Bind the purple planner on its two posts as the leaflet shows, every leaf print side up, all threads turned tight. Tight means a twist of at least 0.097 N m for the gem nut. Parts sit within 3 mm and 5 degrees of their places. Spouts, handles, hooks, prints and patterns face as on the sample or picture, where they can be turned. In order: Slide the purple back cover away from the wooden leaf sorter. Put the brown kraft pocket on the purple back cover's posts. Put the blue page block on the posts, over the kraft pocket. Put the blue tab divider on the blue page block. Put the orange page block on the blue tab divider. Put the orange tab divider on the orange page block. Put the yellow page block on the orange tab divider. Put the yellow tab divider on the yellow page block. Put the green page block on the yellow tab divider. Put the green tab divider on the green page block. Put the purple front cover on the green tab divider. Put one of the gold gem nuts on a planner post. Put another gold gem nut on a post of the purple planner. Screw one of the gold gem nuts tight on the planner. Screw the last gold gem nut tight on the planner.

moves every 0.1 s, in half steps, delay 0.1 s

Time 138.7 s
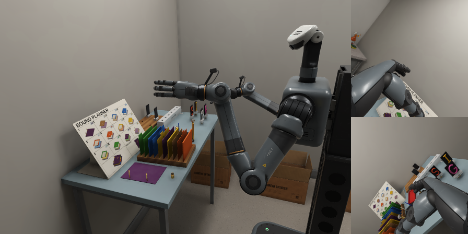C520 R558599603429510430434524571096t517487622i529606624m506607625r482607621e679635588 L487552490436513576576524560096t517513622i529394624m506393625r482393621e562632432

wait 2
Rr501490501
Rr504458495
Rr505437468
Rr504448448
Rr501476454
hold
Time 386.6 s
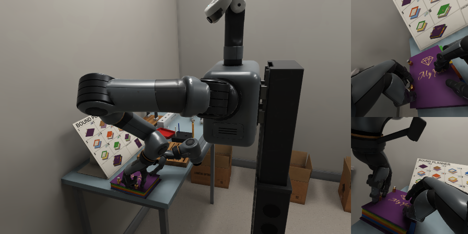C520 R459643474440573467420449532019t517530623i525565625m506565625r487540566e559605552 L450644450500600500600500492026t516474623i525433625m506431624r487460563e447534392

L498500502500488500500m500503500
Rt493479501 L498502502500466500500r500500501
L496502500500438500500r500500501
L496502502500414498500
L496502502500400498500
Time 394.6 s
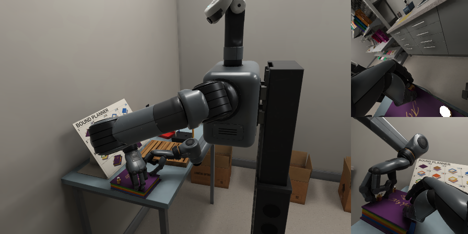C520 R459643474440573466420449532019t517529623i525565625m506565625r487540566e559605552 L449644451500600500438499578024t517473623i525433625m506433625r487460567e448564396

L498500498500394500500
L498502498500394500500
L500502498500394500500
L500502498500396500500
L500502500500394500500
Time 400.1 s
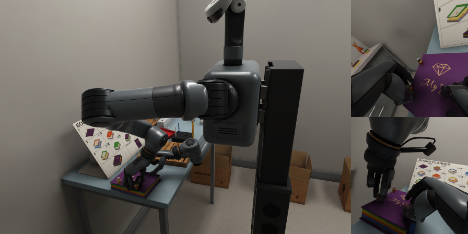C520 R459643474440573467420449532019t517530623i525565625m506565625r487540566e559605552 L449645451500600501585499552023t517473624i525433624m506434624r487460567e446543396

L498502500498394500500
L496502500500396498500
L496502498500394498500
Rt492479501 L496502498498394498500
L498502498500396500500
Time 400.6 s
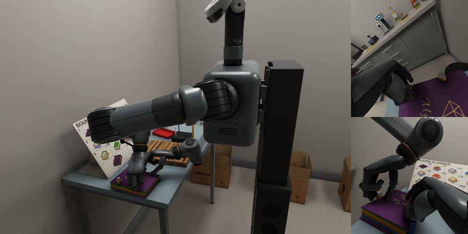C520 R459643474440573467420449532019t517530623i525565625m506565625r487540566e559605552 L449645450500600500502500600023t517473624i525433624m506434624r487460567e447558400

L498502498500396500500
L498502498500394500500
L498502498500394500500
L498502498500396500500
L498502498500396500500
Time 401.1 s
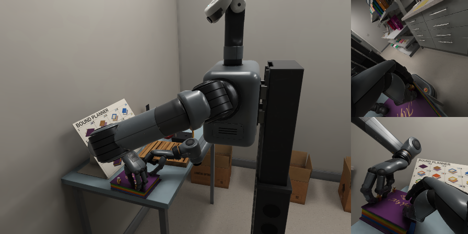C520 R459643474440573466420449532019t517530623i525565625m506565625r487540566e559605552 L449645450500600500417500556023t517473624i525433624m506434624r487460567e450567391

L498502498500396500500
L500502498500394500500
L500502500502394500500
L500502500502396500500
L500500500502394500500
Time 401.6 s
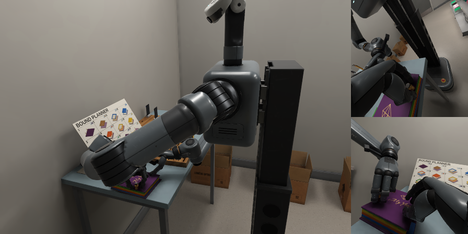C520 R459643474440573466420449532019t517530623i525565625m506565625r487540566e559605552 L450645450500600500408500461023t517473624i525433624m506434624r487460567e458570372

L500500500500394500500t500497500i500501500m500502500
L502500502500396502500t500495500i500504500m500504500
L502502504502400502500t500495500m500504500e536458443
L502500504502416502500t500495500i500504500m500504500
L500500502502440502500t500495500i500504501m500504501
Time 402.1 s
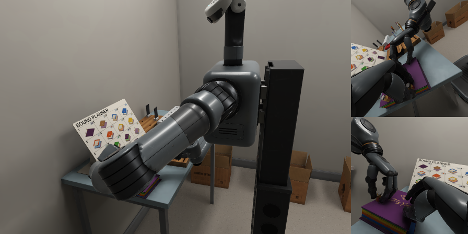C520 R459643474440573467420449532019t517530623i525565625m506565625r487540566e559605552 L450645450501600500480500402015t517468624i525437624m506437624r487460567e469564353

L500500502502468500500t500495500i500504500m500504500
Lt500501500i500505500m500505500
Li500501500m500506500
Lt500497499i500501500m500501500
L498502502500504500500t502480493i499508497m500506496r500500499
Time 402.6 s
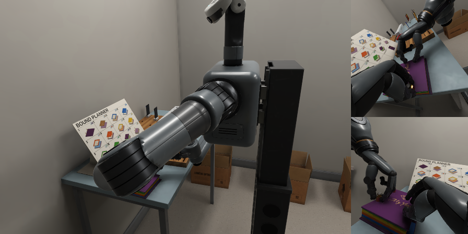C520 R459643474440573466420449532019t517530623i525565625m506565625r487540566e559605552 L450645450500600500500500400010t516468624i525440625m506443625r487460567e470560350

L498502500500520500500t504467487i499514494m500511493r500500497
L498500500500544500500t504471488i499513495m500510494
L498500502500570500500t505469486i499515494m500512494r500500497
L500500502500590500500t505467484i499518493m500514493r500500497
L500500502500600500500t505463480i498520491m500515491r500500497
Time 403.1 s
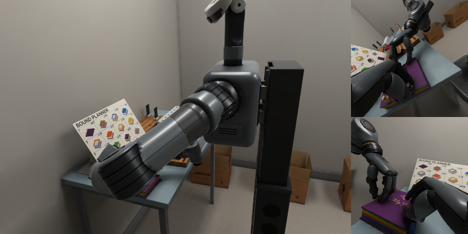C520 R459643474440573467420449532019t517529623i525565625m506565625r487540566e559605552 L450645450500600501462501408005t517464623i525440625m506444624r487460563e469564353

L500500502498604500500t506460477i498522490m500517490r500500497
L500500502498604502500r500500497
L500500502500602502500
L500500500500604502500m500516490r500499497
L500500500498600502500
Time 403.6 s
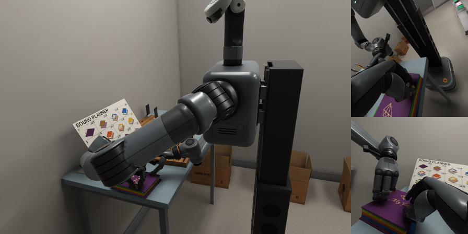C520 R459643474440573467420449532019t517529623i525565625m506565625r487540566e559605552 L449645451501600502403501478004t518463623i525441624m506445624r487459559e458570371

L500500500498582502500
L500500498498558502500t503461478r500499499
L500500498498532502500
L500500498498512502500
hold
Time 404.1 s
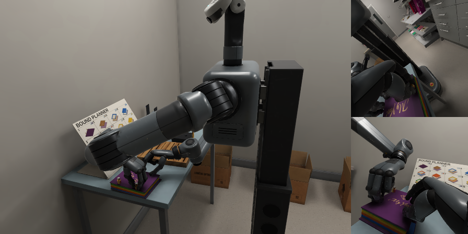C520 R459643474440573466420449532019t517529623i525565625m506565625r487540566e559605552 L450645451501600500405501532004t519463623i525440625m506445624r486458556e452569385

Rt492480501
L498500496500506502500
L498500496500536502500
L498500498500562502500
L498500498500546502500
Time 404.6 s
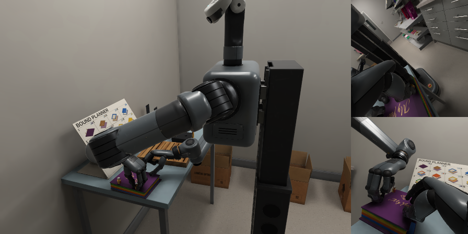C520 R459643474440573466420449532019t517529623i525565625m506565625r487540566e559605552 L450645451501600501412500548004t518463623i525440625m506445624r486458556e451568388

L498500496500518502500
hold
hold
hold
L498500496498514502500t502461478m500515491r500499500
L498500496500532502500
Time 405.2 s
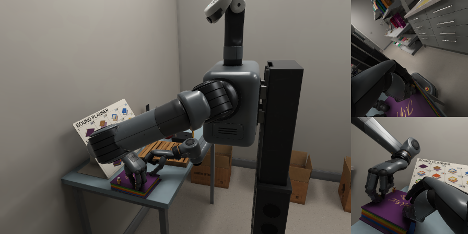C520 R459643474440573466420449532019t517529623i525565625m506565625r487540566e559605552 L450645451501600501420500560004t518463623i525440625m506445624r486458556e450567391

L498500496500550502500
L498500496500560502500
L494500495500554502500t512464481i498525489m500511494
L488500497500540502500t515467481i498522490
L486500503500522502500t514470483m500517491
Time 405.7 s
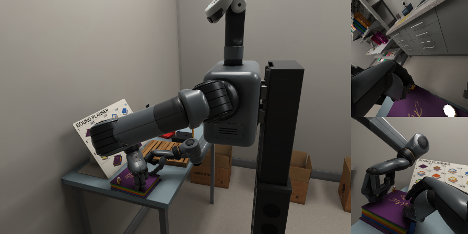C520 R459643474440572467420449532018t517530623i525565625m506565625r487540566e559605552 L451645450501600500452500588000t508453619i524444624m506446623r486457556e448564396

Li499517492m500518490
Rt493478502 Lm500521488
hold
Rt493477502 L489500505t510475485
Rt494477502 Lt508486492i499507496m500514492r500501502
Rt494476502 L489500505502500502500t506508502i501493501m500500497r500503506
Lt504524505i501484502m500490499r500501507
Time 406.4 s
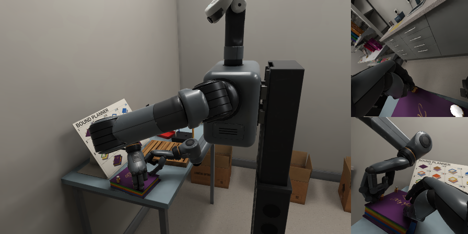C520 R459643474440572467420448532017t516531623i525565625m506565625r487540566e559605552 L451645450501600500461501592000t512449618i524449622m506442625r486457557e448563397

Lt504528505i502483502m500490500r500502507
Rt494475501 Lt505532506r500501505
Lt506528504
Rt494474501 Lt506515501
Lt501499500
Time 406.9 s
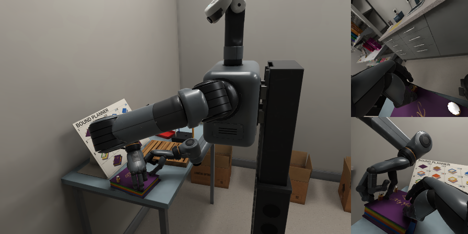C520 R459643474440572467421448532018t517530624i525565625m506565625r487540566e559605552 L450645451500600500461500592031t517480624i525432624m506432624r487460566e448563397

Rt493475500 L500500498t499492500
Lt498491500
hold
L498500500t499497500
hold
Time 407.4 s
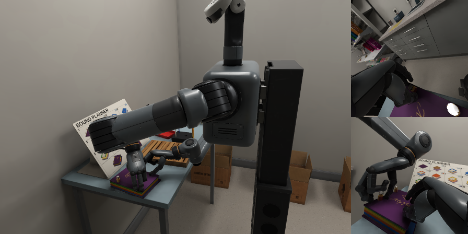C520 R459643474440573467420448532019t517530622i525565625m506565625r487540566e559605552 L449645451500600501461500592029t517477624i526431624m506432624r487460566e448563397

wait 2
L496500504t500498500i500499501
L491498505t500494499i500501500m500502499r500500499
Rt493476502 L489498505t501489497i500504499m500505498r500500497
L491498505t502483495i499508498m500509497
Lt500501500i500499500m500499501r500500501
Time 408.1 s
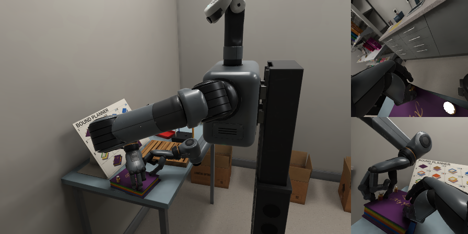C520 R459643474440573467420448532019t517530622i525565625m506565625r487540566e559605552 L448644451500600501461500592021t517470623i525432624m506434624r487460565e448563397

L498500500t500498500i500500501m500499501r500500501
Lt499508502i500498501m500496502r500500503
Li500503501m500503501
Lt500505501i500504500
Li500505500m500505500
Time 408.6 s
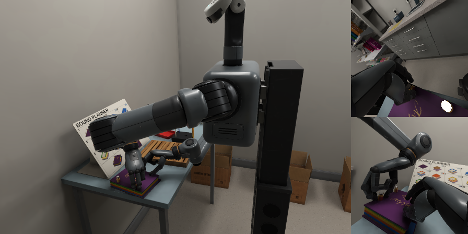C520 R459643474440573467420448532018t517530623i525565625m506565625r487540566e559605552 L448644451500600501461500592020t517471623i525434625m506435624r487460567e448563398

Li499506500m500505500
Lm500505500
Li499505500m500505500
Lt500499500i500502500m500501500
Lt500495499i500503499m500502499r500500499
Lt501488497i500506497m500504497r500500497
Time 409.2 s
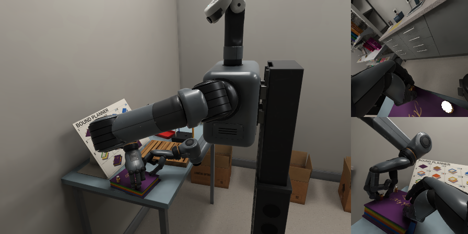C520 R459643474440573467420448532018t517530623i525565625m506565625r487540566e559605552 L448644451500600500461500592014t517473624i525441625m506442625r487460567e448563398

Lt501483495i499509496m500508496
Lr500500497
Lt501486496i499509497m500508497r500500497
Lr500500497
Lr500500497
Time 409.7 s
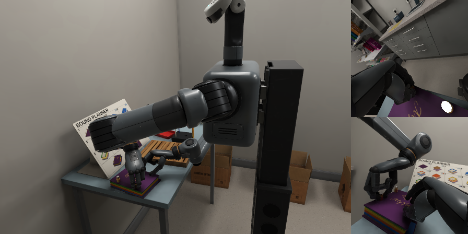C520 R459643474440573467420448532018t517530623i525565625m506565625r487540566e559605552 L448644451500600500461500592007t517466622i524443624m506443624r487460563e448563398

Lm500508496r500500497
hold
Lr500499497
hold
hold
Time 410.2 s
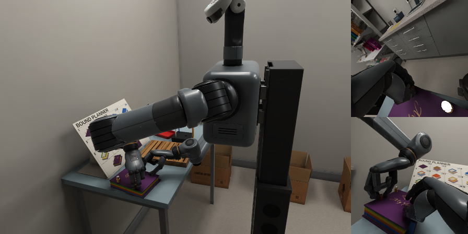C520 R459643474440573467420448532018t517530623i525565625m506565625r487540566e559605552 L448644451500600500461500592007t517466622i524443624m506444624r487459558e448563398

L500500502500534500500t502479492i499514495m500512494r500498499
L498500502500564500500t503473488i499516493m500514492
L498500502500548500500t502476490i499515494m500512494
L498500502500518500500t502474488i499517492m500513492
Lt501481492i499514494m500510494r500500499
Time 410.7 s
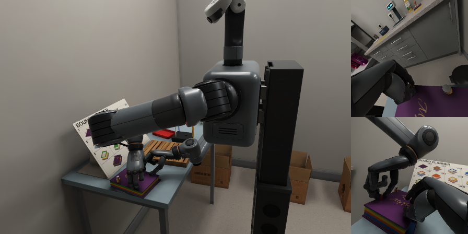C520 R459643474440572467420448532018t517530623i525565625m506565625r487540566e559605552 L448644452500600500491500600005t518465622i524443625m506444624r486457557e447560400

Lt500482493
L498500500500506502500t501475489i499517492m500514492
L498500502500532502500t503467483i498522490m500518490
L498500502500554500500t502469485i498520491m500517491
L498502502500540500500t502468484i498521490m500517490
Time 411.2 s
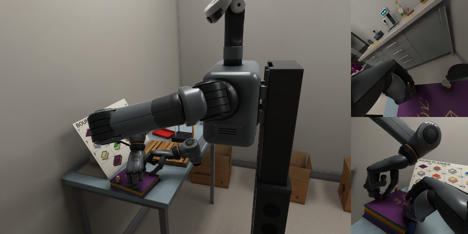C520 R459643474440573467420448532018t517530623i525565625m506565625r487540566e559605552 L448644452500600500507500600004t520464622i524443625m506445624r486457556e447559400

L498502500500516500500t501468484i498524489m500518489
Lt500470484i498524488
Rt493475502
L498504500500498500500t499477490i498519492m500514492
Rt493475501 L496504500500494500500t499492498i499506498m500505498
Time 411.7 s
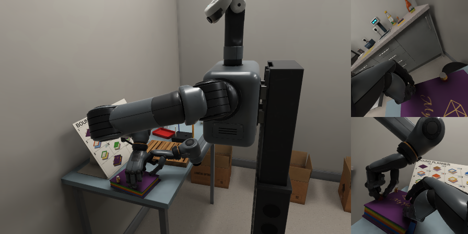C520 R459643474440572467421448532018t517530623i525565625m506565625r487540566e559605552 L448644452500600500519500598003t520462621i524442625m506445624r486457556e446556400

L496504500500488500500t500501500i500499500m500499500
L496504500500480500500t500501500i500499500
Rt493474501 L498504500500476500500t500501500i500499500m500498500
L498504500500478500500t500501500i500498500m500498500
L496502500498484500500t499506500i501493499m500493499r500501502
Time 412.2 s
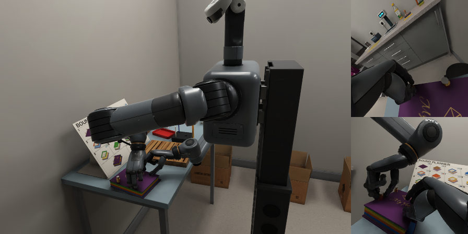C520 R459643474440572467421448532018t517530623i525565625m506565625r487540566e559605552 L448644452500600501504499600008t520465622i525439625m506442625r486457556e447558400

L498492500500490500500t498511501i501490499m500488499r500501505
L498478500t497512501i501493499m500488499r500503506e496478500
Rt493474500 L498460500t498506501i500497500m500494500r500502506e494458503
L500448500t498500501m500500501r500501506e494456497
L500456500e496464498
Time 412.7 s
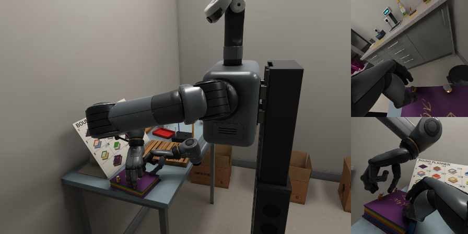C520 R459643474440573467420448532019t517529623i525565625m506565625r487540566e559605552 L447637452499600501498499600030t518477623i526431624m506430624r487460563e446554400

L500472500i500501500e498476500
Rt493475501 L498486500e500488504
Lr500500501
hold
hold
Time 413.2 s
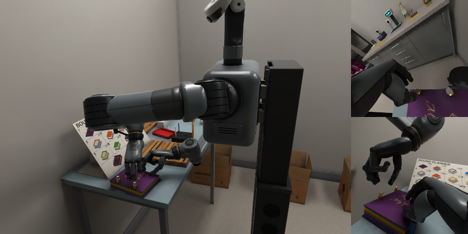C520 R459643474440572467420448532019t517529622i525565625m506565625r487540566e559605552 L448632452500600501498499600027t517475624i525431624m506431625r487460566e445548399

L494490503e499484508
Re500506498 L487476507500496500500e499466512
L473462513500490500500e499466512
Rt494476502 L458456522498486500500e500466520
L441470530500480500500e501472534
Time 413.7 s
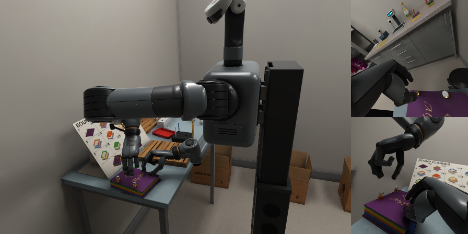C520 R459643474440573467420448532019t517530622i525565625m506565625r487540566e559605552 L444626454499600500493500600027t517475624i525431624m506431625r487460567e445543401

L432498533500478500500
L439528530500480498500
L451546525500482498500
L468548515500488500500
L483538508
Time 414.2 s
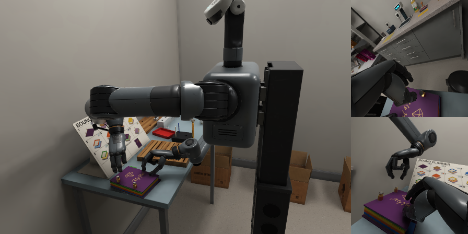C520 R459643474440573467420448532019t517530623i525565625m506565625r487540566e559606553 L429630461501600500475501597027t517475624i525431624m506431625r487460567e445545411

L494524503502498502500
L500514500
hold
Rt493475501 L498504500
L498502500
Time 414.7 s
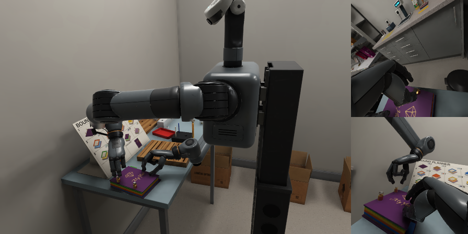C520 R459643474440573467420448532018t517530623i525565625m506565625r487540566e559606553 L428634462500600500474500596027t517475624i525431624m506431625r487460567e446549414

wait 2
Rt492475501
L498502500
L498508502
L500516502
L500524502
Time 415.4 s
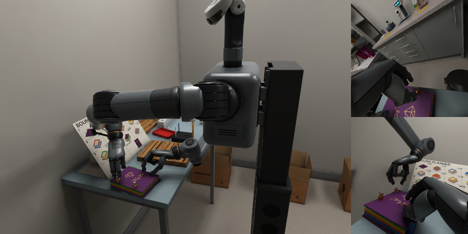C520 R459643474440573467420448532018t517530623i525565625m506565625r487540566e559606553 L427635462500600500474499596027t517475624i525431624m506431625r487460567e446549414

L500528502t500497500i500502500m500503500
L500528502t500495500i500504500m500505500
L500526500i500504500m500505500
L498518500t500495500i500504500m500505500
L498512502t500496500i500504500m500505500
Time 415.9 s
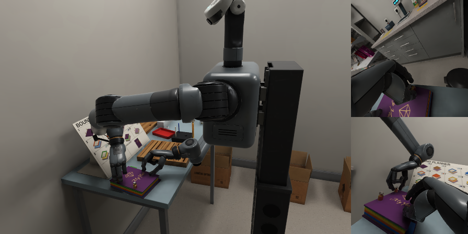C520 R459643474440573467420448532018t517530623i525565625m506565625r487540566e559606553 L428642462500600500474500596018t517470624i525435624m506436625r487460567e447553416

Lt500496500i500504500m500505500
Lt500496500i500504500m500506500
Lt500496500i500504500m500501500
Lt500499500i500501500m500502499
Lt501493498i500503499m500504498r500500499
Lt501487496i500505498m500507497r500500497
Li500506498m500507497
Lt501487496i499506498m500508497r500500497
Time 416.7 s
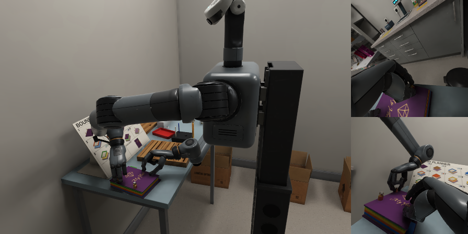C520 R459643474440572467420448532018t517530623i525565625m506565625r487540566e559606553 L428643463500600500474499596008t517465624i525440625m506442625r487460566e447554416

Lr500500497
Lr500500497
Lr500500497
hold
L498502500500504500500r500499497
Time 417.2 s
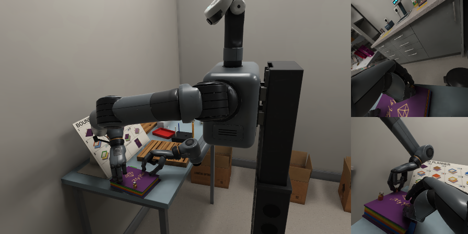C520 R459643474440573467420448532018t517530623i525565625m506565625r487540566e559606553 L428643463500600500474500596007t517465624i525441624m506442625r487460560e447554416

L500502500500524500500
L500502500500548500500
L500502500500574500500r500499498
L500500500500596500500t501486495
L500500500500606500500r500499499
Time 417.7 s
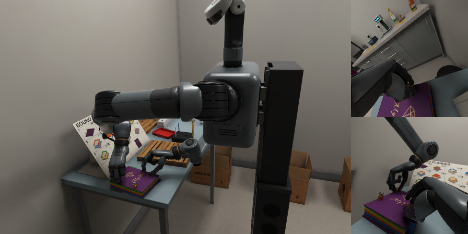C520 R459643474440572467420448532018t517530623i525565625m506565625r487540566e559606553 L428643463500600500516500599007t517465624i525441624m506443625r487459557e446550416

L500500502500610500500t501485495i499507498m500508497r500499500
Rt493475502 L498500500502608502500t501483494i499508497m500509496r500499500
L498500500502608502500i499509497
Rt493475501 L498500500500608500500t501482493m500509495
L498500500500608500500e507450454
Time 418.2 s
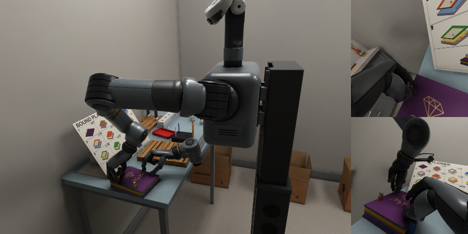C520 R459643474440572467421448532018t517530624i525565625m506565625r487540566e559606553 L428644462500600500593500537006t517465623i525441624m506443625r486457557e446536409

L498500500502606500500
L498500502502608500500
L498500502502608500500e513470449
Rt493474501 L498500500502604500500e512488445
L498498500502586500500e508496459
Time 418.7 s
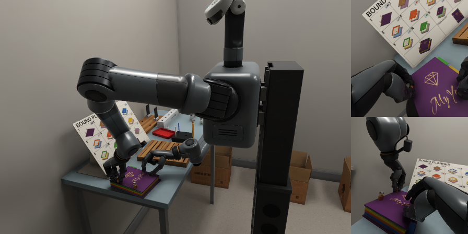C520 R459643474440573467420448532018t517530623i525565625m506565625r487540566e559606553 L428644462500600500581500441006t517465623i525441624m506443625r486457557e448525395

L498500502502562500500e503496486
L498500504500532500500
L498500504500510500500t501485495i500507498m500508497
Rt494474501 Lt501483494m500508496
Lt501482494i499508497m500509496
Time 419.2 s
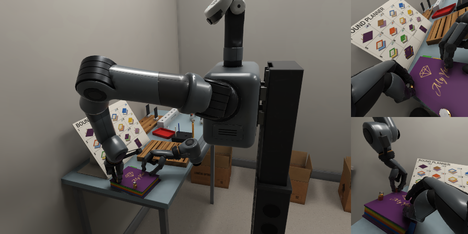C520 R459643474440573467420448532019t517530623i525565625m506565625r487540566e559606553 L428644462500600500552500415006t517465623i525441624m506443625r486457557e449524391

Lt501486496i500506498m500507497
Lt500495499i500502499m500502499
L498500502t500501500i500499500m500499500
Li500498500m500498500
Lt500501499i500498500m500498500
Rt493475501 Lt500501499i500497500m500498500
Lt500505499i501494500m500493499r500501502
Lt500507500m500492500r500501505
Lt500505500i500496500m500494500r500502506
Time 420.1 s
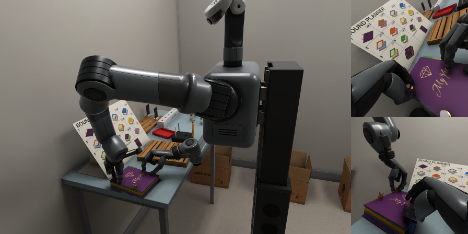C520 R459643474440573467420448532019t517530623i525565625m506565625r487540566e559606553 L428644462500600500553500415015t517469623i525437624m506439625r486458557e449524391

Lr500502506
Lt500500501r500501505
Le501506490
Lt500499500r500500502
L498500500
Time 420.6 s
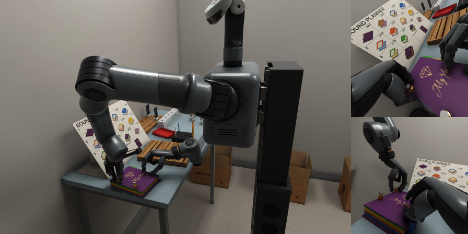C520 R459643474440572467420448532018t517530623i525565625m506565625r487540566e559606553 L428644462500600500553500415025t516474624i525433624m506433625r487460565e449524391

L500500500500498500500
L500500502500478500500
L498502502500454500500
L496500498500426500500e497554470
L496500498500404500500
